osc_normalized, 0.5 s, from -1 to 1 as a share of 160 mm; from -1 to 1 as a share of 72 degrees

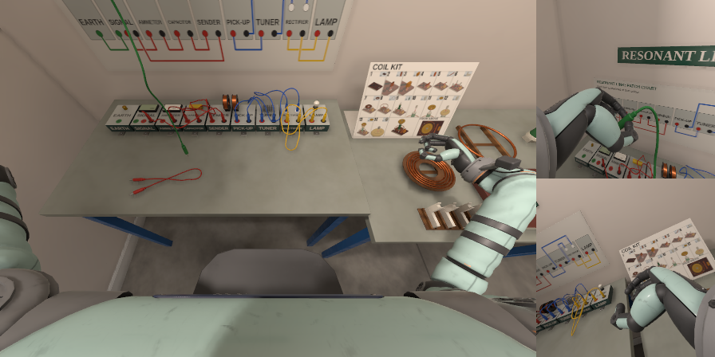R 429 -410 196, 40 85 -34, 91 -42 0, 11, tips 15 23 91, 14 56 91, 5 36 62. L 505 308 504, 65 -49 -59, -72 -65 -25, 0, tips 15 -29 90, 16 -46 90, 6 -38 52. Base. Head 0 55. Camera 105 0 577, 50 0 -87, 0 -100 0

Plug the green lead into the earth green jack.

[0.000, 0.000, 0.000, 0.000, 0.000, 0.000, 0.73, 0.000, 0.000, 0.000, 0.000, 0.000, 0.000, 0.000, 0.000, 0.000, 0.000, 0.000, 0.000, 0.000, 0.000, 0.000, 1.00, -0.001, -0.006, -0.005, -0.005, -0.001, 0.006, 0.000, 0.000, 0.000, 0.000, 0.000, 0.000, 0.000, 0.000]
